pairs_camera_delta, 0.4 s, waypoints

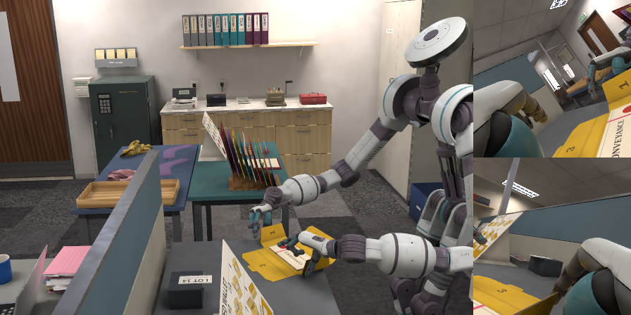R 94 327 1966, -9 88 -47, -60 -43 -68, 15, tips 20 33 154, 23 83 155, 8 54 93. L 210 367 1722, -50 68 54, 68 69 -25, 87, tips 21 15 151, 22 -129 153, 9 -54 93. Base. Camera 1714, -3 -96 -28

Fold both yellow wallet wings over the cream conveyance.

R: position x=+6 y=-9 z=-14 rotation rx=+0.0 ry=+0.0 rz=-0.1 grip=+1 thumb thumb_x=+2 thumb_y=+0 thumb_z=-1 index index_x=+0 index_y=+0 index_z=+0 middle middle_x=+0 middle_y=+0 middle_z=+0 | L: position x=-6 y=-15 z=+8 rotation rx=+0.1 ry=-0.1 rz=+0.0 grip=-2 thumb thumb_x=+1 thumb_y=-3 thumb_z=+1 index index_x=+0 index_y=+0 index_z=+0 middle middle_x=+0 middle_y=+0 middle_z=-1 | base forward=+0 left=+0 turn_left=+0.0
